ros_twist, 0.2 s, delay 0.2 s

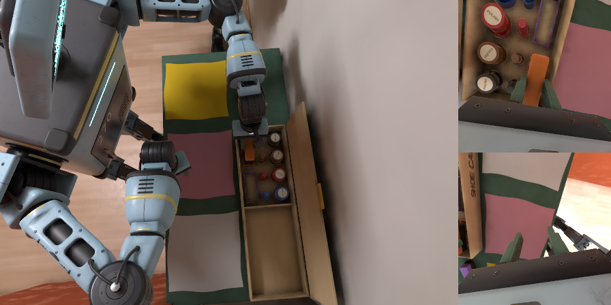R 293 -115 157, 6 -7 -100, -74 -67 0, 50. L 491 65 82, 8 -25 -96, -95 -30 0, 31. Base. Camera 491 -236 1039, -6 26 -96, 97 23 0

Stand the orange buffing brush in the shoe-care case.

right_twist: {linear: {x: 0.000, y: 0.000, z: 0.000}, angular: {x: 0.00, y: 0.00, z: 0.00}}
right_gripper: {position: 0.050}
left_twist: {linear: {x: 0.001, y: 0.000, z: -0.005}, angular: {x: 0.00, y: 0.00, z: 0.00}}
left_gripper: {position: 0.020}
cmd_vel: {linear: {x: 0.000, y: 0.000}, angular: {z: 0.00}}
